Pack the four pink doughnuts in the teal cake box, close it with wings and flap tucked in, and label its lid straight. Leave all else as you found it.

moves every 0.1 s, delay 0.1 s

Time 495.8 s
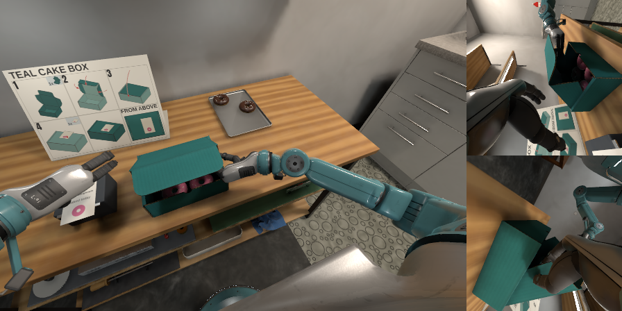C552 R490607332433527569428500431000t514529623i519544623m504544624e601592283 L426584304469570565427527437085t515503624i521403625m504404625e404600203

L518487516486480486500e522499569
L526491516485479486500e529496567
L535494516485479486500e533490563
L540496515486480487500e526482555
L541497515486480487500e517475549
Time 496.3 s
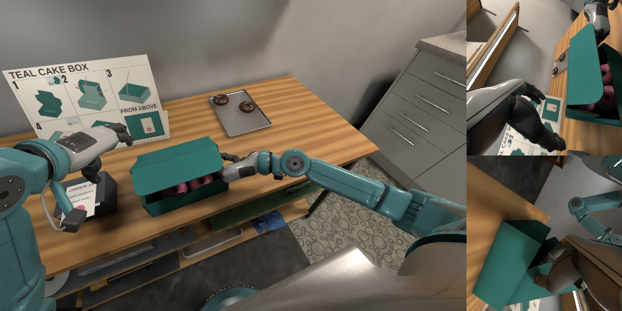C552 R490607332433527569428500431000t514529623i519544623m504544624e601592283 L439579312472591531464520409085t515503624i521403625m504404625e417598239

L539498515486480486500e509469544
L539498515486481486500e492456540
L538499514486481486500e485446537
L537499514486480486500e495449533
Rt504509498m501500500 L539500515486480486500e512461528
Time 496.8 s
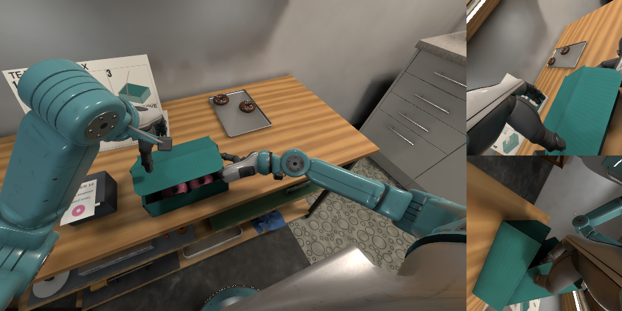C552 R490607332433527569428500431000t514529623i519544623m504544624e601592283 L461578318490599498503499400085t515503624i521403625m504404625e419578263

Rt504510498 L540503515487482487500e521471523
Rt504509498i501493497 L536508513489485489500e519478516
Rt504507499i501494498 L528515510494491493500e511484510
Rt504508498i500493497 L520519507497496498500e504489505
Rt503510498i498492496 L514520505e502492503
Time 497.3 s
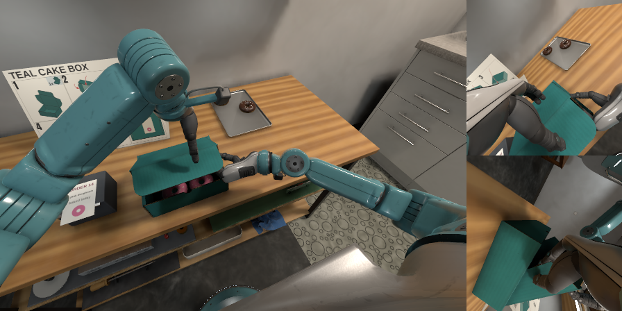C552 R490607332433527569428500431001t514529624i522545624m505544624e601592283 L480583324509597479527477406085t515503624i521403625m504404625e426562274

Rt504511497m500498499 L509515504500500500500e501495502
L504508502e500498501
Ri499494497 L501502501
Ri499493497
hold
Rt502506499i499495498m500499500
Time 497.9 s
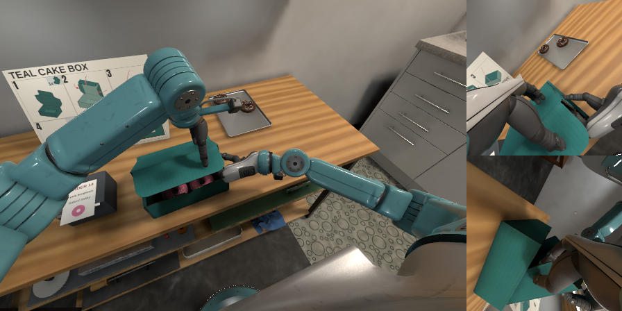C552 R490607332433527569428500431000t514529623i521544623m505544624e601592283 L483588326509597479527477407085t515503624i521403625m504404625e427559275

R500500499t500501500i499499500m500499500
Rt500499500i500501500m500501500
R500500499i500501500m500502500
Rt501499500i501505501m500503500
Rt501499499i500504500m500504500
R502500497t501494500i501515501m500512501
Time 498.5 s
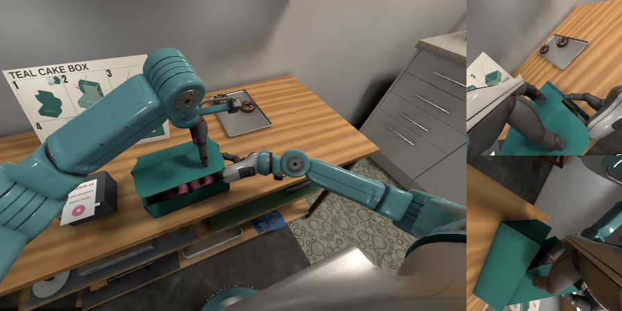C552 R490607332433527569428500431004t514526624i521544623m505545624e602592283 L483588326509597479527477407085t515503624i521403625m504404625e427559275

R505499490500499500500t501488500i501526500m500518501
R508498483t501484500i500528500m500521501
R511498475500499500500t501484501i500524501m500520501
R514498471500498500500t500486501i499518501m500519501 Lt500499500
R518497472t500493500m499516500
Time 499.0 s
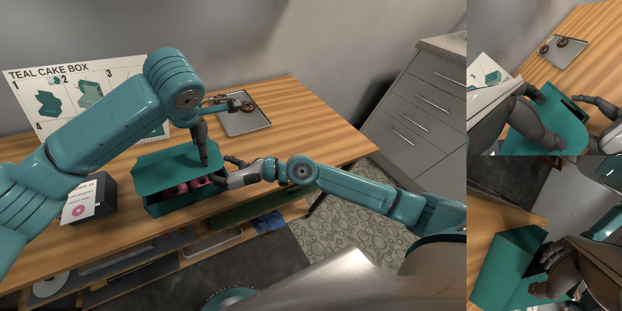C552 R493607325432527568429500430047t515510624i521574625m505569625e607589279 L483588326509597479527477407085t515503624i521403625m504404625e427559275

R525496484500499500500t500499500e524481485
R533494506t500502500e521485483
R535492524497500500500t500504500
R529490534491503499500t500504500
R517490536484506498500
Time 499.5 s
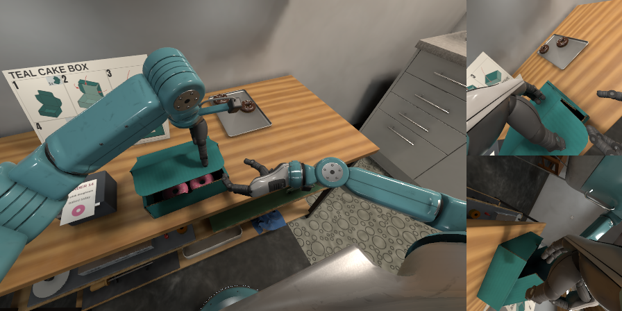C552 R508604322431529567430499429065t515505624i521585625m504585625e618581272 L483588325509597479527477407084t515503624i521403625m504404625e427559275

R503492533479509497500t500502500
R493493529476510496500
R490493528475510496500
R489493527474510496500
R488494526474511497500
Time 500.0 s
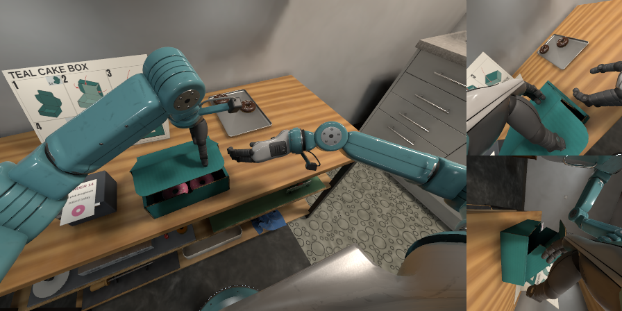C552 R510601339444557560420479444062t515508624i521585625m504585625e616573287 L483588325509597479527477407084t515503624i521403625m504404625e427559275

R488494526474511497500
R487495526474510496500
R485497525474510496500e471499527
R483500523475510496500e469498526 Lt501500500
R480502521475510497500
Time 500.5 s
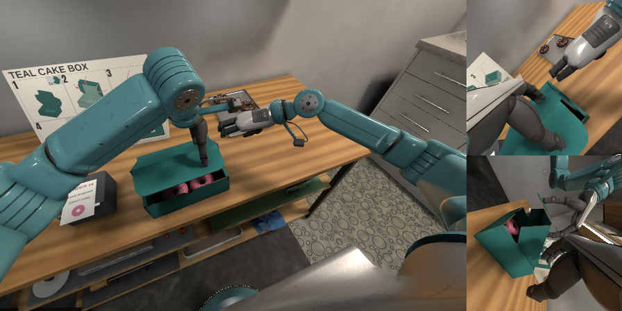C552 R504599352458584534410465475062t515508624i521585625m504585625e602574302 L483588325509597479527477407084t515503624i521403625m504404625e427559275

R476504518475510497500
R474507515475510496500
R472509513475510496500
R471511511475510496500
R470514510476510496500
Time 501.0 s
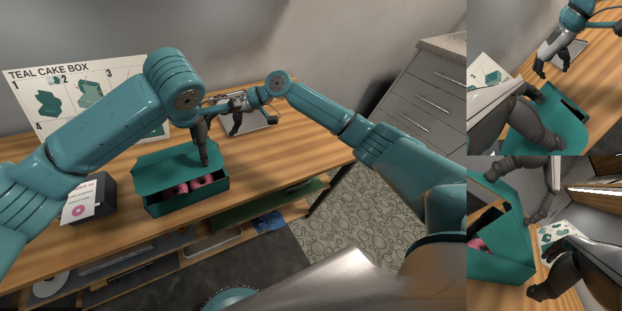C552 R491602360467594497406467509062t515508624i521585625m504585625e581573313 L483588326509597479527477407085t515503624i521403625m504404625e427559275

R474517508479509497500
R483522504485507498500
R492525500492504499500
R498524498
R501517498500501500500
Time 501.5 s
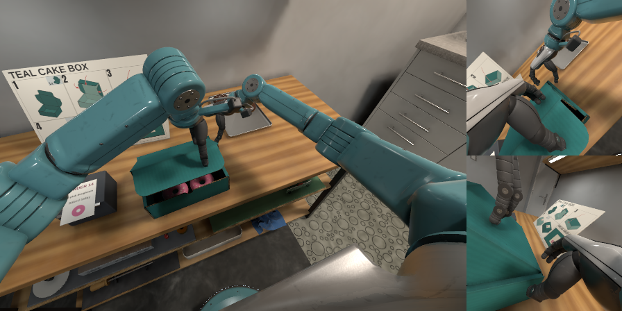C552 R480613361469590470407479531062t515508624i521585625m504585625e563574316 L483588326509597479527477407085t515503624i521403625m504404625e427559275

R501509499
Lt500499501
hold
hold
L500502501503500501500
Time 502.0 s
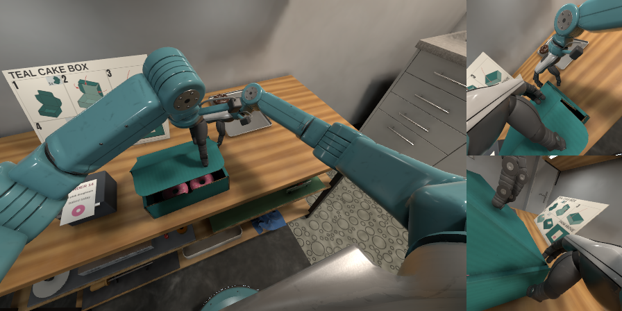C552 R480617361469590470408479532062t515508624i521585625m504585625e563576315 L483588326509597479527477407084t515503625i521403625m504404625e427559275

L501504501506499503500e496496500
L501508503510498504500e493493500
L500510505512498505500t500499499e492492500
L497513508511498505500e493494499
R500500500 L496513510510499504500e496497499
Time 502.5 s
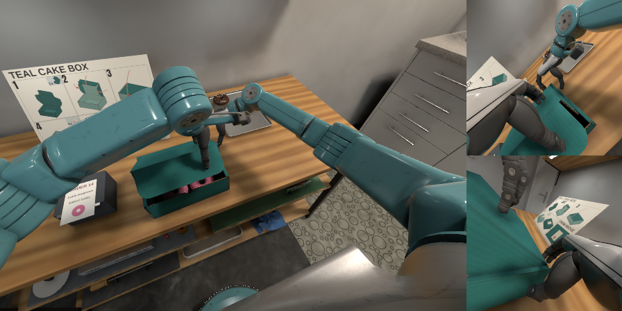C552 R480617361469590470408479532062t515508624i521585625m504585625e563576315 L483591327504600492530491405086t514505624i521403625m504404625e425557275

L497509508512500505500t501496500
Ri501499500 L497505506514500506500t501495501
L498502504515500507500t501495501
L498501503516500507500t501495501
L499500503516500507500t501494501
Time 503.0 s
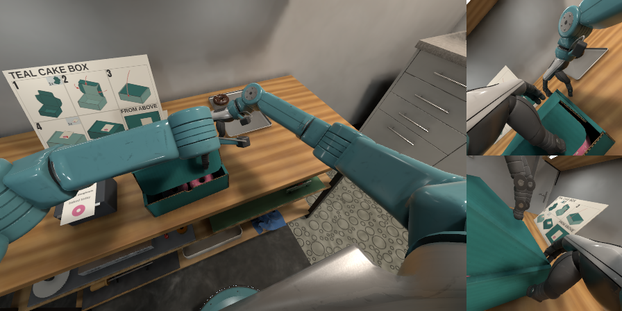C552 R480617361469590470408479532063t515508624i521586625m504585625e563576315 L481594332493599514530515406087t515506624i521403625m504404625e423557275

L498500503514499506500
Ri501498500 L499501502511499505500t501493502
L499501502508500504500t502493502e501499501
L499501502505500502500t502493502
Lt502493501
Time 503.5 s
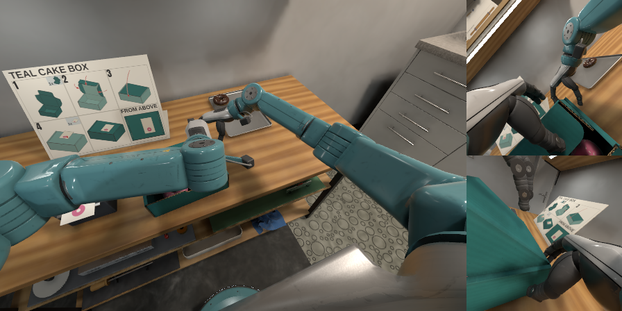C552 R480617361469590470408479532062t515508624i521586625m504585625e563576315 L481594333484592535527538412085t515504624i521403625m504404625e424557275

hold
hold
Ri502497500
hold
hold
L500507500499500500500
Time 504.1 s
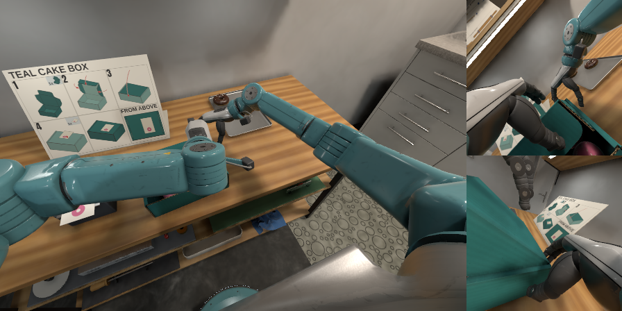C552 R480617361469590470408479532062t515508624i521586625m504585625e563576315 L481594333484592537527540412084t515502625i521403625m504404625e424557275

L500514498497499499500
L501517497496499498500t501496501
L501517496496500498500
Ri500496500 L501517496497500498500t500498500
Ri500496501 L501516496496500498500t500499500e500505498
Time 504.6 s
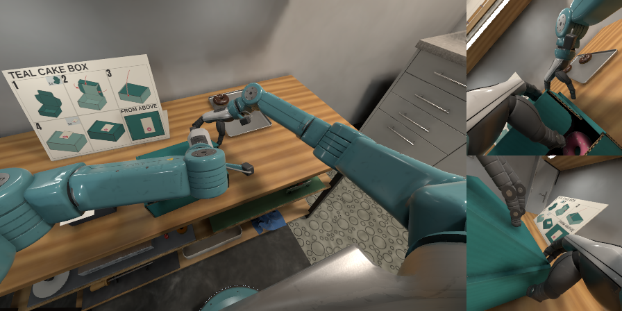C552 R480617361469590470408479532062t515508624i522586625m504585625e563576315 L481601331486594531528534410081t516500625i521403625m504404625e424561274

L501513497494500498500
L501511497491500497500t499499500
L501509497489500495500i501503501
L501508497488500494500i501503501
L501508497487500494500i501503501
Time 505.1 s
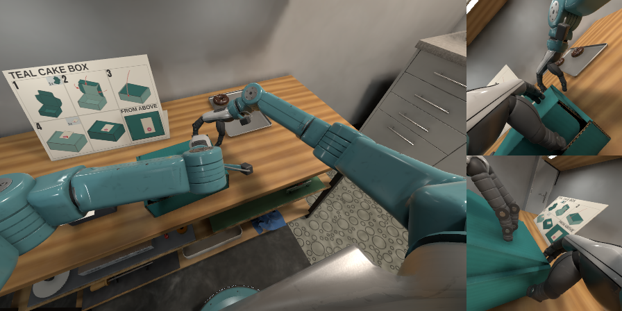C552 R480617361469590470408479532062t515508624i521585626m504585625e563576315 L483606329493598517530519407087t516503624i521402625m504402625e424563273

Ri500498499 L501508496486500495500t499497500i500503501m500503501
L501508497487500495500t499498500i500503501
L501508499488500495500
L500508499490500495500m500505501
L500506499493501497500i500499500
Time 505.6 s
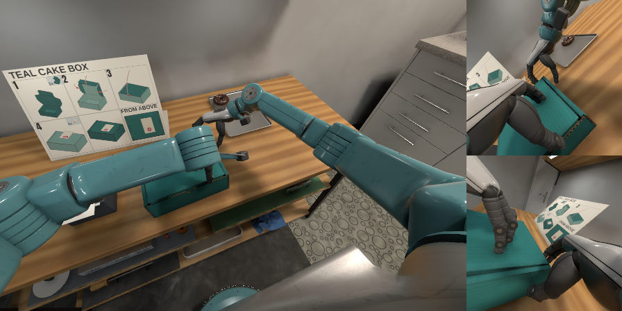C552 R480617361469590470408479532061t515508624i521584625m504585625e563576315 L483609328501600499531498405083t515502624i521405626m504402625e424564273

L500504500496501498500t500501500
Ri501500500 L501503499497500499500
Li500499499m500503500
Lt500501500
R500498500t500503500i500499500m500497500 L501502499t500497500i500500499m500504500
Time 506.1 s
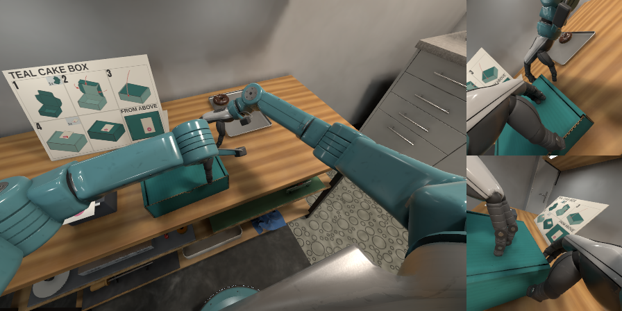C552 R480617361469590470408479532062t515508624i522584625m504585625e563576315 L483610328502600495531494405084t515502624i521404626m504403625e424564272

R500490500t500508500i499499500m500492500 L500494499t500491500i500506500m500509500e499494502
R500480501t500512500m500488500 L499484498499500500500t500488500i500512500m500513500e497489503
R502471500501499499500t500511500m500488500 L492475495503500501500t500488500i500513500m500512500e490487500
R505467497503498497500t500510500m500489500 L483473491507500502500t500488500i500513500m500512500
R512469492507496494500t500508500m500495500 L470481485512499505500t500489500i500513500m500512500
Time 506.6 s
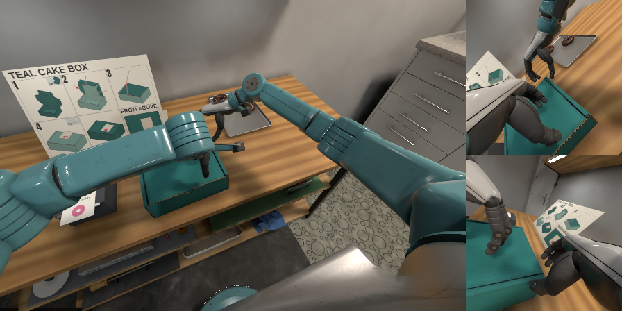C552 R481608361470591471407480531043t515520625i521584625m504572625e565573317 L481603326502600497531497405058t515490624i521417625m504417625e422561273

R519476486510495491500t500503500m500496500e528485504 L460492480517499507500t500490500i500511500m500511500
R523482483512494490500t500503500e530485502 L455497477519499508500t500493500i500505500m500505500
R524487482512493489500t500502499i500496500 L454498476519499508500t500498500i500503500m500503500
R523489483512493489500t500501500i500497500 L455499476519499508500t500501500i499500500m501500500e462500468
R522491484511493490500t500501500i500493500 L456501474519499508500t500497500i500504500m500502500e464501465
